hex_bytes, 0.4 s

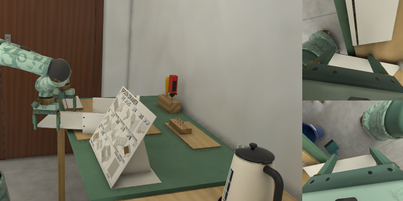R -464 620 1532, 3 100 -5, -100 3 6, 100. L -445 619 1811, 4 100 2, 100 -4 -6, 99. Base. Camera 644, 2 28 96, 100 -7 0

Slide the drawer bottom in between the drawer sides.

80678C7FC7F17F17AE17B8038157F98057EE7BD184800800800
